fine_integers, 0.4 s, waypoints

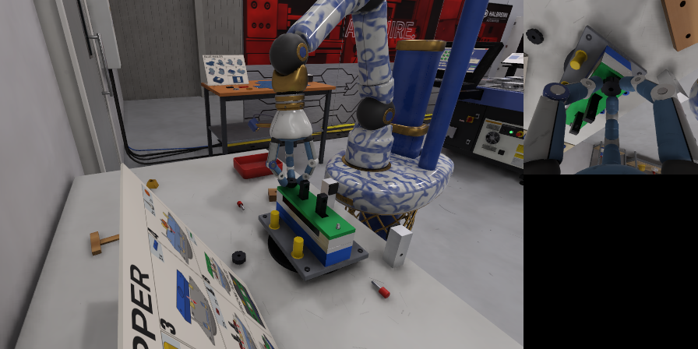R 489 50 124, 4 16 -99, -98 19 -1, 24, tips 0 -20 147, 17 11 146, -15 11 146. Base. Camera 899 411 394, -60 -67 -44, -75 66 2
48923,4999,12386,-19094,23218,1408,2364,0,-2020,14662,1717,1137,14635,-1498,1114,14560,0,0,0

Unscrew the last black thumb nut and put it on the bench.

49027,4984,12170,-7982,29420,2122,2900,0,-2267,14661,1901,1157,14638,-1758,1221,14563,51,12,-1
